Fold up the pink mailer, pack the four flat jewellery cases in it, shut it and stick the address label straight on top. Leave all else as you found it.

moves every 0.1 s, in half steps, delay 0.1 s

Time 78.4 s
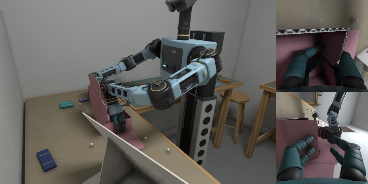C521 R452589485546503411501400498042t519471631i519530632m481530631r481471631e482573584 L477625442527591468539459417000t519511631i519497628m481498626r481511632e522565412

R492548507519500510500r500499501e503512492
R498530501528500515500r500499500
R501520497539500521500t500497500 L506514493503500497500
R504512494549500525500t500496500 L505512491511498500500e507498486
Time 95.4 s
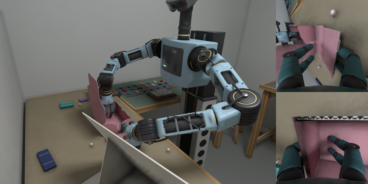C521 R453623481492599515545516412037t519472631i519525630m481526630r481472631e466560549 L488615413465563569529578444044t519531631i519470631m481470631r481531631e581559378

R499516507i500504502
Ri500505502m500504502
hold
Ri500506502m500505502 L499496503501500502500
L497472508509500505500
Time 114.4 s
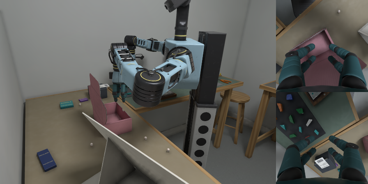C521 R486583556500600501493501400034t519475631i519525631m481525631r481476631e527543618 L478583448501600500493500400034t518525631i519475631m481475631r481525631e507546380

B504507447
B504506459
B503504471
B501502485
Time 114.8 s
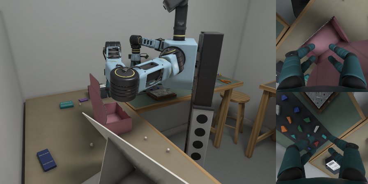C521 R495583565500600501476501403034t519475631i519525631m481525631r481476631e545543620 L469583461500600500476500403034t518525631i519475631m481475631r481525631e487546388

hold
hold
hold
hold
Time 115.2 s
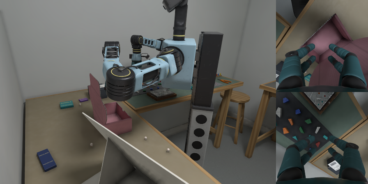C521 R496583566500600501474501403034t519475631i519525631m481525631r481476631e548543620 L469583462500600500474500403034t518525631i519475631m481475631r481525631e484546390

L499492498t500501500i500499500m500499500r500501500
L490448487500504500500t500513500i500487500m500487500r500513500
L481398475500506500500m500487500
Re501500502 L472362464500508500500t500510500m500489500r500511500e497440499
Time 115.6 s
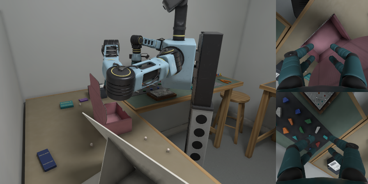C521 R496583566500600501475501403034t519475631i519525631m481525631r481476631e548543620 L468579461500600500474500404047t518532631i519469632m481469631r481531631e484545390

L467352455500510500500e505422496
L451364438500516500500e518420486
L435384419500520500500e529426482
L418422397500526500500e539448473
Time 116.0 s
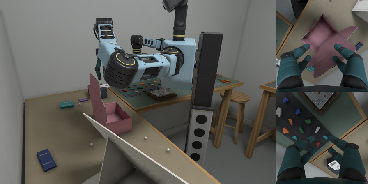C521 R496583566500600501475501403034t519475631i519525631m481525631r481476631e548543620 L461556453501600500467500406060t518538631i519462631m481462631r481538631e485534389

L405456383500528500500e539466473
L400482374499530503500e532482478
L396494371499532503500e519488488
L396498371497532503500e507490497
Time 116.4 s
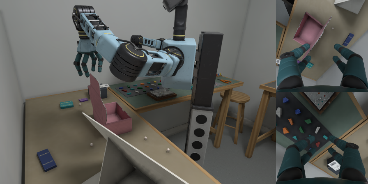C521 R496583566500600501475501403034t519475631i519525631m481525631r481476631e548543620 L445548434501600501452502412060t518538631i519462631m481462631r481538631e491527384

L396502371497532503500
L396508371497530503500
L400520374497530503500
L411552387497528503500
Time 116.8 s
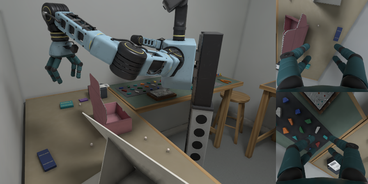C521 R496583566500600501475501403034t519475631i519525631m481525631r481476631e548543620 L428549413502600501437502423060t518538631i519462631m481462631r481538631e491526385

L425588405498524505500
L446624429495516504500
L463646450495510504500
L475658465497508503500e507538491
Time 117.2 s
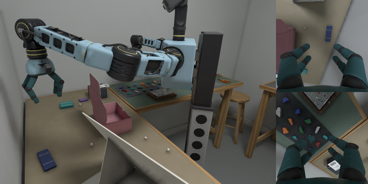C521 R496583566500600501475501403034t519475631i519525631m481525631r481476631e548543620 L415563398502600501427502431060t518538631i519462631m481462631r481538631e488528387

L482660471499508503500e500538494
L482662473499506503500e496536501
L483652474499506503500
L488610481
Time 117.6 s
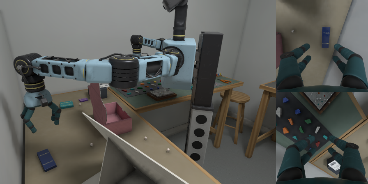C521 R496583566500600501475501403034t519475631i519525631m481525631r481476631e548543620 L411590393502600501424502434060t518538631i519462631m481462631r481538631e488535386

L496560489
hold
hold
hold
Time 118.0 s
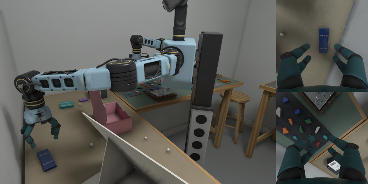C521 R496583566500600501475501403034t519475631i519525631m481525631r481476631e548543620 L410601391501600500424501436060t518538631i519462631m481462631r481538631e486538387

hold
hold
hold
L501498502
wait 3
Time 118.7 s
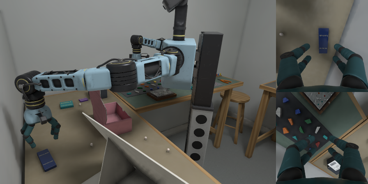C521 R496583566500600501475501403034t519475631i519525631m481525631r481476631e548543620 L410601391500600500424500435060t518538631i519462631m481462631r481538631e486538387

L498538501i500501500m500501500r500499500
L496578500t500493499i500510499m500510499r500489499
L495604498t500499500i500501500m500501500r500498500
L497602497499500503500t500490499i500514498m500515498r500485498
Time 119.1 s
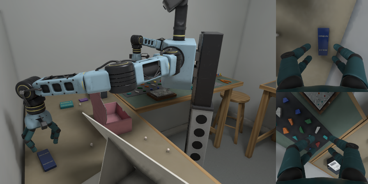C521 R496583566500600501475501403034t519475631i519525631m481525631r481476631e548543620 L409608391501600500424501435053t518535631i519466631m481466631r481534631e485540389

L497586499t500501500i500497500m500498500r500503500
L502570499i500496500m500496500
L502544499
Lt500502500
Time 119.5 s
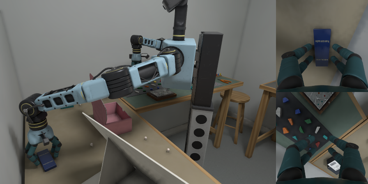C521 R496583566500600501475501403034t519475631i519525631m481525631r481476631e548543620 L409623391500600500424500436052t518534631i519466631m481466631r481534630e482546392

hold
L503500501
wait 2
Lt500488500i500512500m500512500r500488500
hold
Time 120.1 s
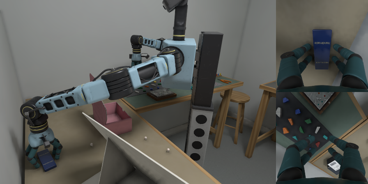C521 R496583566500600501475501403034t519475631i519525631m481525631r481476631e548543620 L409625391500600500424500436055t518536631i519465631m481464631r481536631e482547392

Lt500493500i500508500m500508500r500493500
Lt500490497i500517496m500516496r500484496
Lt500480493i500532488m500531488r500469488
Lt500473488i500542479m500541479r500459479
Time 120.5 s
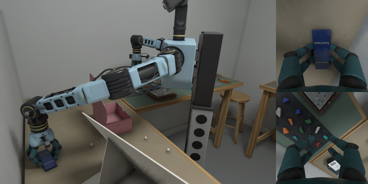C521 R496583566500600501475501403034t519475631i519525631m481525631r481476631e548543620 L409625391500600500424500436038t518526631i519472631m481473631r481527631e482547392

Lt500474489r500461480
hold
Lt500476490
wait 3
L502486499
L502464499
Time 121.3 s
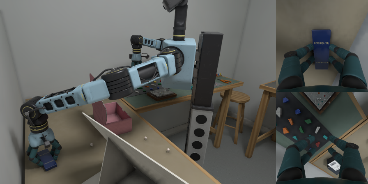C521 R496583566500600501475501403034t519475631i519525631m481525631r481476631e548543620 L409625391500600500424500435034t518524630i519473631m481474631r481524630e482547392

L501426502e510466487
L503388501
L507358506
L512346514500498500500
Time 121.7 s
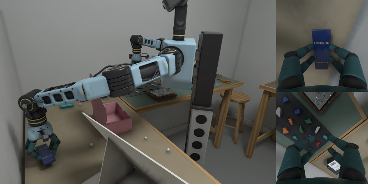C521 R496583566500600501475501403034t519475631i519525631m481525631r481476631e548543620 L408615391499600500424499436034t518524630i519473631m481474631r481524630e484542390

L525344529501494497500
L538352547501490497500
L551358561501488497500
L556362570499486498500
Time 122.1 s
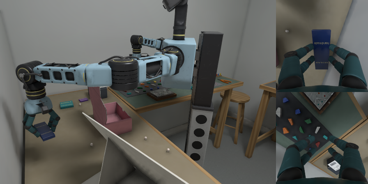C521 R496583566500600501475501403034t519475631i519525631m481525631r481476631e548542620 L411590394499600500425499433034t518524630i519473631m481474631r481524630e488536386

L560362573499486498500
L560364575501486497500e505464502
L563370580501484497500
L569380586501482497500
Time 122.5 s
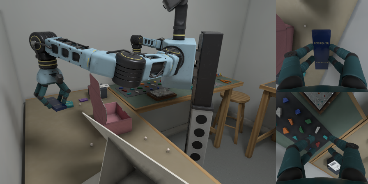C521 R496583566500600501475501403034t519475631i519525631m481525631r481476631e548543620 L420567406499600499431499428034t518524630i519473631m481474631r481524630e492531383

L578402598501480497500
L590430610501478497500
L596458621501476497500
L601480627501476497500
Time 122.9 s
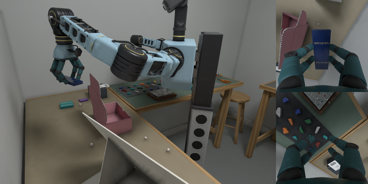C521 R496583566500600501475501403034t519475631i519525631m481525631r481476631e548543620 L432550422498600499440499420034t518524630i519473631m481474631r481524630e492527384

L602494629501476497500
L604504629503476497500e480478521
L600524624503476497500e476480525
L595550617503476497500e474486526
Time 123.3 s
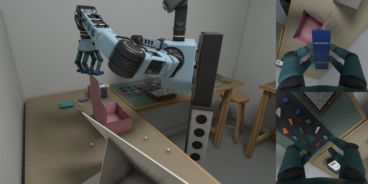C521 R496583566500600501475501403034t519475631i519525631m481525631r481476631e548543620 L448548443498600499451498413034t518524630i519473631m481474631r481524630e490524387

L586580606503478497500e471496529
L575606590503482497500
L566622579503484497500
L562632572503486497500
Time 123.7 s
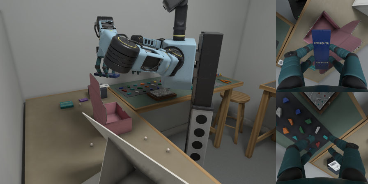C521 R496583566500600501475501403034t519475631i519525631m481525631r481476631e548543620 L462559461498600499463498407034t518524630i519473631m481474631r481524630e485523391

L561634570504486499500
L559636571504486499500e453526554
L551612557504488499500
L534570536
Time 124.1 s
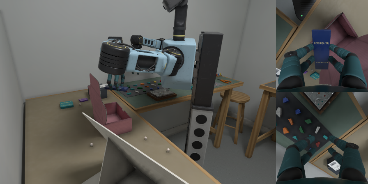C521 R496583566500600501475501403034t519475631i519525631m481525631r481476631e548543620 L470579472499600499470498405034t518524630i519473631m481474631r481524630e478527398

hold
hold
hold
hold
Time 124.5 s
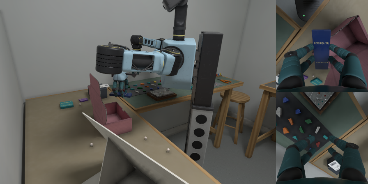C521 R496583566500600501475501403034t519475631i519525631m481525631r481476631e548543620 L475590478500600500474499403034t518524630i519473631m481474631r481524630e475529402

hold
B500500505
B500500513
B499500524
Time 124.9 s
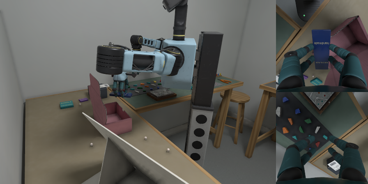C521 R496583566500600501475501403034t519475631i519525631m481525631r481476631e548543620 L476590477500600500475500403034t518524630i519473631m481474631r481524630e475529401

B499500534
Lt500477491i500541479m500540479 B499500544
B499500553
B498499561
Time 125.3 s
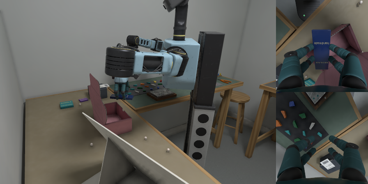C521 R489583558500600501486501401034t519475631i519525631m481525631r481476631e536543618 L478590468500600500485500401034t518524630i519473631m481474631r481524630e484529394

B498499567
B498500573
B498500578
B498499582
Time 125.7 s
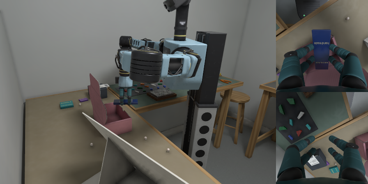C521 R479583545500600501503501400034t519475631i519525631m481525631r481476631e514543610 L484590454500600500502500400034t518524630i519473631m481474631r481524630e505529380

B498499584
B498500586
B498500585
B498500584
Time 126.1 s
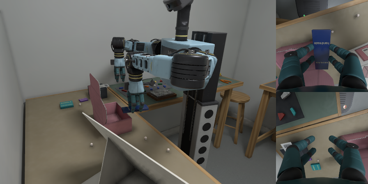C521 R469583520500600501529501404034t519475631i519525631m481525631r481476631e488543595 L498590434500600500529500404034t518524630i519473631m481474631r481524630e534529369

B498499581
B498499577
B498500571
B498500565
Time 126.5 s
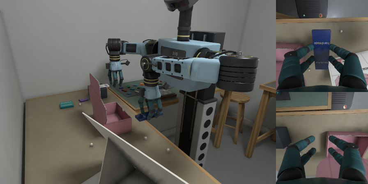C521 R466583497500600501550501414034t519475631i519525631m481525631r481476631e467543574 L513590420500600500550500413034t518524630i519473631m481474631r481524630e564529366

B498500558
B498500550
B499500540
B499499530
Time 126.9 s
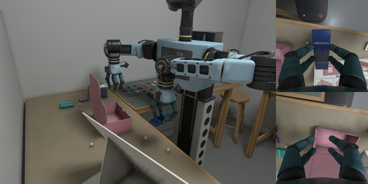C521 R467583483500600501562501422034t519475631i519525631m481525631r481476631e455543556 L525590413500600500562500422034t518524630i519473631m481474631r481524630e586529367

B500499521
B500500511
hold
hold
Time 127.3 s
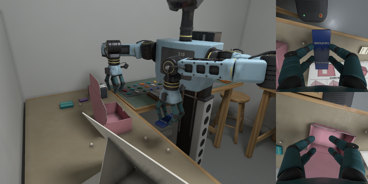C521 R468583476500600501567501426034t519475631i519525631m481525631r481476631e451543549 L530590411500600500567500426034t518524630i519473631m481474631r481524630e594529369

hold
R457474522500504500500t500492500i500508500m500509500r500491500
R413452542500510500500t500480500i500520500m500520500r500479500
R378436560500514500500t500471500i500530500m500530500r500470500
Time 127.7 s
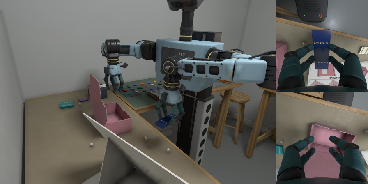C521 R464581478500600501567501425043t519470631i519529631m481529631r481471631e451543550 L530590411500600500567500426034t518524630i519473631m481474631r481524630e594529369

R369436570500514500500
R366446580500514500500
R366460589501514502500
R369476598501516502500
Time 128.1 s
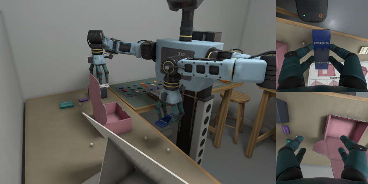C521 R442571489501600500560499420094t519445631i519555631m481555631r481445631e456539560 L530590411500600500567500426034t518524630i519473631m481474631r481524630e594529369

R371488604501516504500t500499500
R372502606501516504500
R372516599501516504500
R371542580501514502500
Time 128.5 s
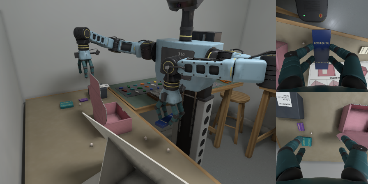C521 R420570505501600499553499415096t519443631i519556631m481556631r481444631e460538566 L530590411500600500567500426034t518524630i519473631m481474631r481524630e594529369

R372568558501514502500
R379596532501512504500
R388614511501510504500e462526442
R393624498502510506500e457530427
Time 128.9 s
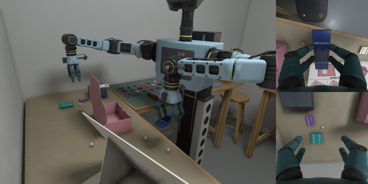C521 R399581514502600499546498411097t519443631i519556631m481556631r481444631e458540563 L530590411500600500567500426034t518524630i519473631m481474631r481524630e594529369

R400620493502508506500
R429586496502506506500
R464546497
hold
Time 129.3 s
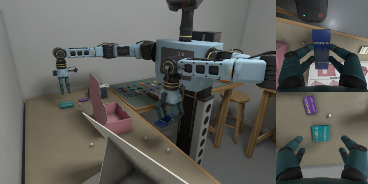C521 R383600514502600500543499410097t519443631i519556631m481556631r481444631e451545550 L530590411500600500567500426034t518524630i519473631m481474631r481524630e594529369

hold
hold
Lt500477492i500541478r500461479
hold
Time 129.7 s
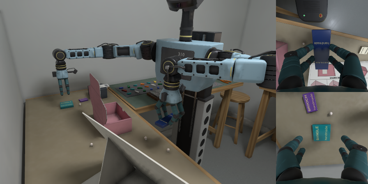C521 R383600514500600500542500409097t519443631i519556631m481556631r481444631e451545549 L530590411500600500567500426034t518524630i519473631m481474631r481524630e594529369

hold
R503498497
hold
R503498497
hold
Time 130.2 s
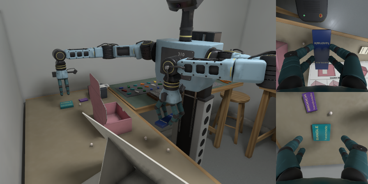C521 R383601513500600500542500409097t519443631i519556631m481556631r481444631e451545549 L530590411500600500567500426034t518524630i519474630m481474630r481525630e594529369

hold
R503538501t500502501i500497501m500496501r500504501
R503578503t500510502i500486502m500486502r500515502
R501606504t500505501i500493501m500493501r500508501
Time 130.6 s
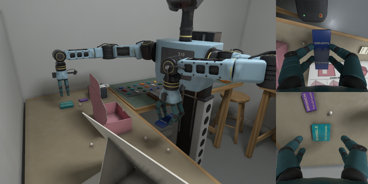C521 R383603513500600500542500409094t519445632i519555632m481554632r481446631e451546549 L530590411500600500567500426034t518524630i519474630m481474630r481525630e594529369

R501602504t500511501i500482501m500482501r500518501
R503588501t500496498i500506498m500507498r500492498
R504570500i500509498m500509498
R504544500r500488498
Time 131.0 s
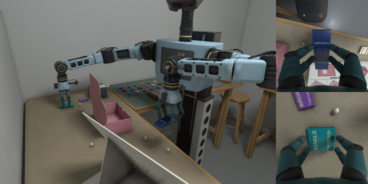C521 R382619514500600500542500409074t519453633i519543633m481543633r481458633e451551546 L530590411500600500567500426034t518524630i519474630m481474630r481525630e594529369

hold
Rt500499500r500498500
R503498501m500501500
hold
hold
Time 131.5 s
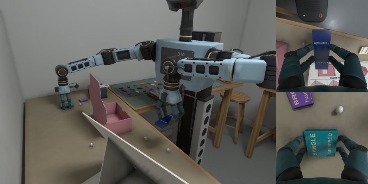C521 R383625514500600500542500409092t519446631i519554631m481554631r481446631e451553545 L530590411500600500567500426034t518524630i519474630m481474630r481525630e594529369

hold
hold
R503496501
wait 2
Rt500513500i500488500m500488500r500512500
hold
Rt500503500i500499500m500499500r500501500
Rt500508500i500486500m500486500r500514500
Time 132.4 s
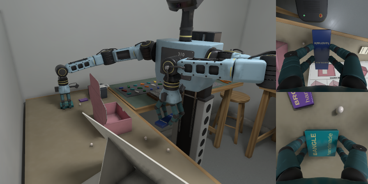C521 R383624514500600500542500409080t519453631i519549631m481549631r481451631e451553545 L530590411500600500567500426034t518524630i519474630m481474630r481525630e594529369

Rt500521498i500467496m500468496r500532496
Rt500532494i500452487m500452487r500547487
Rt500531494i500453487r500546487
Rt500527496i500457490m500458490r500541490
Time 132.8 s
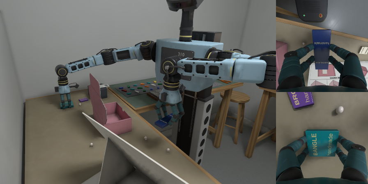C521 R383624514500600500542500409070t519458631i519544631m481544631r481457631e451553545 L530590411500600500567500426034t518524630i519474630m481474630r481525630e594529369

Rt500522497i500464493m500464493r500534493
Rt500518499i500470496m500470496r500528496
Rt500515499i500474497m500474497r500524497
Rt500514500i500476498m500476498r500522498
R504484500t500515499i500475497
R504462500t500516499i500474497m500474497r500525497
R503424501t500519498i500469495m500470495r500530495
R502386499t500520498i500468495m500469495r500531495
R512358497
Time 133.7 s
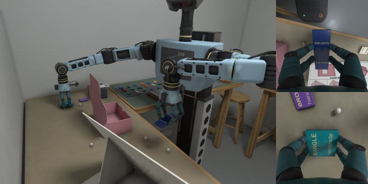C521 R383621514500600500542500409071t519457631i519544631m481544631r481457631e451552547 L530590411500600500567500426034t518524630i519474630m481474630r481525630e594529369

R528346495t500519498i500469495m500470495r500529495e506450530
R556352490500498500500t500518499i500470496m500471496r500528496
R586368484
R612384478i500472496m500472496r500527496
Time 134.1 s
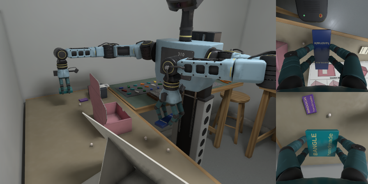C521 R386596513499600500543500409071t519457631i519544631m481544631r481457631e452544553 L530590411500600500567500426034t518524630i519474630m481474630r481525630e594529369

R627394477
R634406474i500471496
R641418469500498496500
R650438465
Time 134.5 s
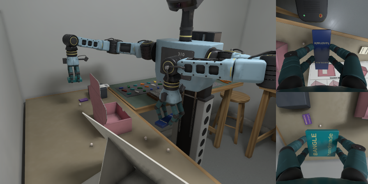C521 R402579510498600500543501410071t519457631i519544631m481544631r481457631e458539563 L530590411500600500567500426034t518524630i519474630m481474630r481525630e594529369

R657462460
R660480459500498496500
R661492456
R656504448
